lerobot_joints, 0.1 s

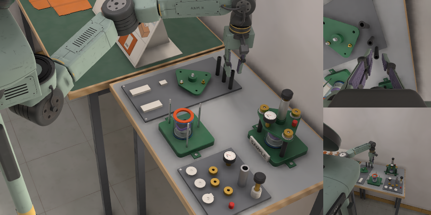R joints -29 103 85 67 -100 -100 -105, 844 -62 87, 0 0 -100, 91 -42 0, 25. Torso joints 590. Base. Camera 64 -927 1005, 37 62 -69, 86 -50 1
{"j1.pos": -28.9, "j2.pos": 103.2, "j3.pos": 84.7, "j4.pos": 67.0, "j5.pos": -100.3, "j6.pos": -99.7, "j7.pos": -105.0, "grip.pos": 21, "t1.pos": 590.2, "forward.pos": 0.0, "left.pos": 0.0, "turn_left.pos": 0.0}

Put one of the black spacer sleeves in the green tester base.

{"j1.pos": -29.4, "j2.pos": 102.1, "j3.pos": 84.9, "j4.pos": 68.3, "j5.pos": -99.6, "j6.pos": -98.9, "j7.pos": -105.1, "grip.pos": 21, "t1.pos": 590.3, "forward.pos": 0.0, "left.pos": 0.0, "turn_left.pos": 0.0}
